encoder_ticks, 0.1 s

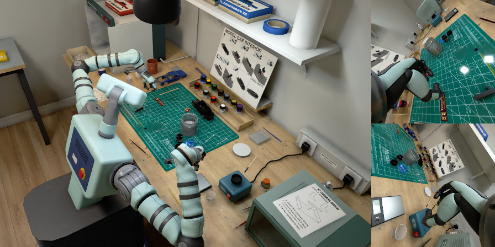R joints 26 83 56 139 138 -113 56, 398 -302 985, 27 -6 -96, 81 55 20, 20, tips 14 17 91, 14 62 91, 5 36 62. L joints 78 107 -44 105 156 -78 -23, 517 327 912, 3 -2 -100, -42 91 -3, 11, tips 14 -23 90, 15 -57 91, 5 -37 62. Torso joints 73. Base. Camera -122 -918 1889, 44 61 -66, 83 -56 3
2340,2992,2685,3628,3621,758,2689,20,14,17,91,14,62,91,5,36,62,2938,3263,1548,3247,3819,1163,1783,11,14,-23,90,15,-57,91,5,-37,62,73,0,0,2048

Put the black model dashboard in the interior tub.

2340,2992,2685,3628,3621,758,2689,21,14,16,91,14,63,92,5,36,62,2890,3252,1518,3211,3899,1090,1733,12,14,-23,90,15,-57,91,5,-36,63,73,0,0,2048
